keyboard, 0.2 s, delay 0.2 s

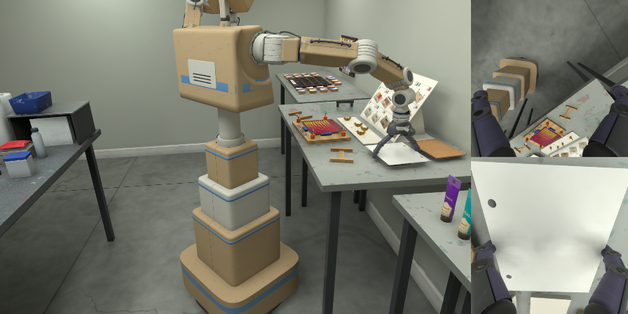R 607 577 1258, 0 100 0, -99 0 -11, 126, tips 0 -88 136, 0 87 137. L -27 281 2042, 0 100 0, 64 0 76, 126, tips 0 101 127, 0 -103 129. Base. Camera 1412, -2 40 92, 100 6 0

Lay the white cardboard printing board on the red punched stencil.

R> r7 thumb 0 -5 0 index 0 6 2
